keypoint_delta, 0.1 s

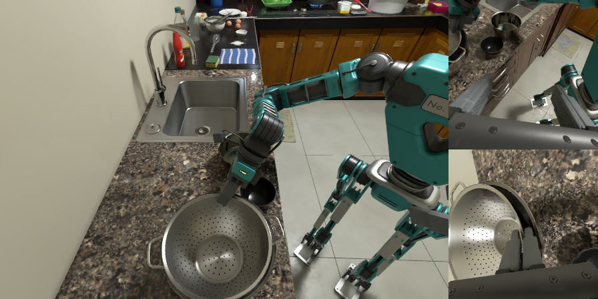R -15 506 324, -49 80 -35, 13 46 88, 8. L 359 359 210, -36 63 69, 90 4 43, 94. Camera 639, -2 71 70, 100 3 0

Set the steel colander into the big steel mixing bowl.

R500502498498493489502506515 L500500500
